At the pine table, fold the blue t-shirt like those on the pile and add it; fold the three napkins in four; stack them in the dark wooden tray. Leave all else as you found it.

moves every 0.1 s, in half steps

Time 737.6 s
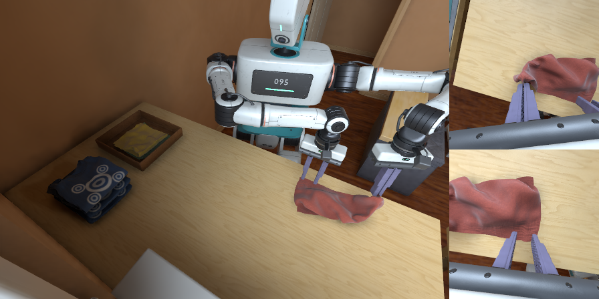C545 R577665378499600499413500549033e504598392 L618649352499599490401500511002e677585406

R497514501500500500503
R499516502
R500516500
R500514500
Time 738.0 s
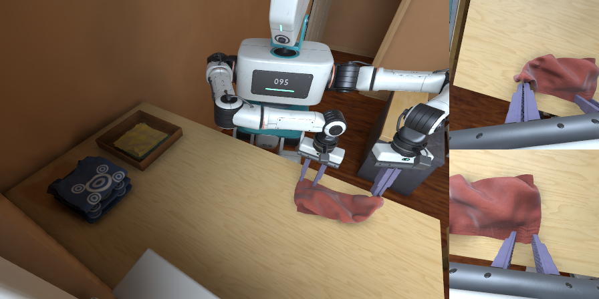C545 R577669378499600499413500549036e504600392 L618649352499599490401500511002e677585406

R500510500
R500508500
R500506500
R500504500500500500497
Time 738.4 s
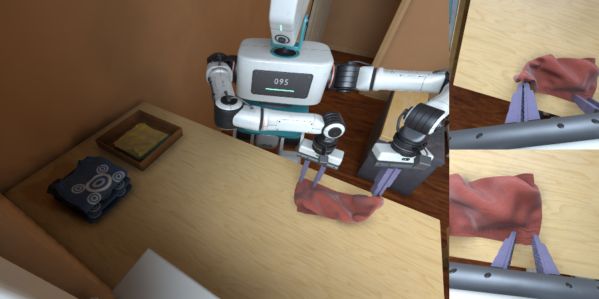C545 R577670378499600499413500549036e503601392 L618649352499599490401500511002e677585406

hold
hold
R500504500500500500509
hold
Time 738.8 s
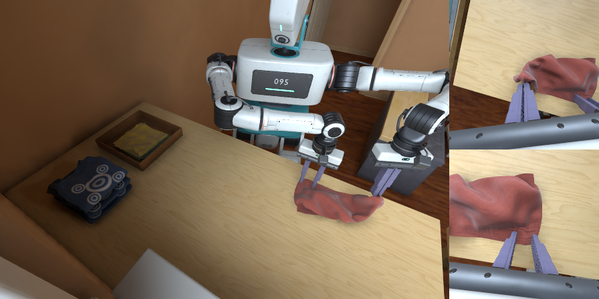C545 R577670378499600498413500549033e503601392 L618649352499599490401500511002e677585406

hold
R500504500500500500494
hold
hold
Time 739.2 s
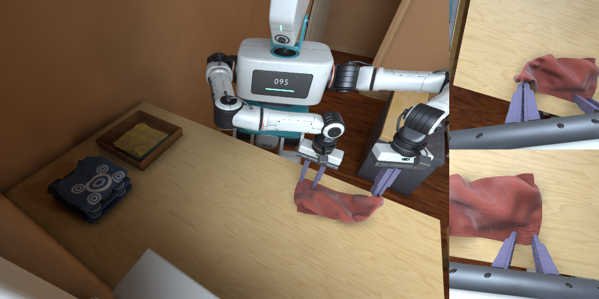C545 R577670378499600498413500549027e503601392 L618649352499599490401500511002e677585406

R500504500500500500492
hold
hold
R500504500500500500491
hold
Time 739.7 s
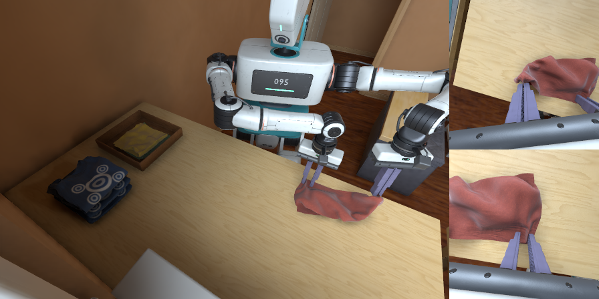C545 R577670378500600498413500549018e503601392 L618649352499599490401500511002e677585406

hold
hold
R500504500500500500492
hold
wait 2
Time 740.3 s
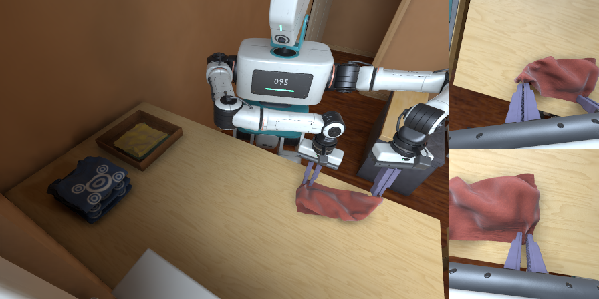C545 R577670378500600498413500549010e503601392 L618649352499599490401500511002e677585406

R498504499500500500495
R498504499500500500495
hold
hold
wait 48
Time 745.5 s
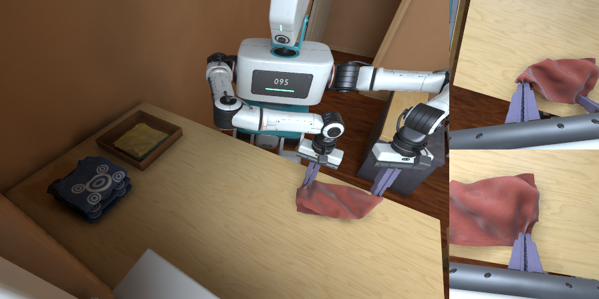C545 R577670378500600498413501549002e503601392 L618649352499599490401500511002e677585406

R498494499 L501500498
R497480501499500502500 L502498496500502500500
R496462500 L502496496
R492448498499500502500 L502492496500504500500
